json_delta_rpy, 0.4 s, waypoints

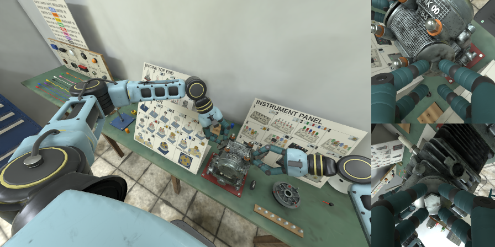R 452 -62 1014, -2 84 -54, -73 -38 -57, 12, tips 19 -15 131, 19 14 131, -19 14 131, -19 -14 131. L 464 92 1023, 2 -55 -84, -69 60 -41, 11, tips 19 14 131, 19 -12 130, -19 -14 131, -19 14 131. Base. Head 31 49. Camera 120 40 1466, 56 34 -75, 52 -85 0

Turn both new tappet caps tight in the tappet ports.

{"right": {"position": {"x": -0.6, "y": 3.5, "z": -2.3}, "rotation": {"roll": -0.1, "pitch": 0.3, "yaw": 0.3}, "thumb": {"thumb_x": -0.5, "thumb_y": 0.6, "thumb_z": 0.0}, "index": {"index_x": 0.0, "index_y": 0.6, "index_z": 0.0}, "middle": {"middle_x": 0.0, "middle_y": -0.1, "middle_z": 0.5}, "ring": {"ring_x": 0.0, "ring_y": 0.8, "ring_z": 0.2}}, "left": {"position": {"x": -22.7, "y": -1.4, "z": -2.6}, "rotation": {"roll": -0.2, "pitch": -0.3, "yaw": 0.0}, "grip": 0.12, "thumb": {"thumb_x": 0.0, "thumb_y": 0.2, "thumb_z": -0.8}, "index": {"index_x": 0.0, "index_y": -1.9, "index_z": 1.2}, "middle": {"middle_x": 0.0, "middle_y": -0.1, "middle_z": 0.5}, "ring": {"ring_x": 0.0, "ring_y": 0.0, "ring_z": -0.4}}, "base": {"forward": 0.1, "left": -0.2, "turn_left": 0.0}, "head": {"pan": -0.4, "tilt": 0.0}}
